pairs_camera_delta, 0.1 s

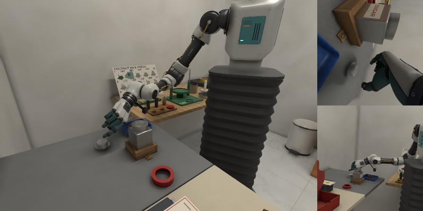R -209 97 619, -78 62 -8, 35 33 -88, 44, tips 15 7 124, 15 87 125, 6 44 74, -10 40 66, -21 39 59. Camera 387, 1 -94 -35

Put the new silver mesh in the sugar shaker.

position x=-1 y=+5 z=+1 grip=-1 thumb thumb_x=+0 thumb_y=+1 thumb_z=+0 index index_x=+0 index_y=-1 index_z=+0 middle middle_x=+0 middle_y=+0 middle_z=+0 ring ring_x=+0 ring_y=+0 ring_z=-1 little little_x=+0 little_y=+0 little_z=+0
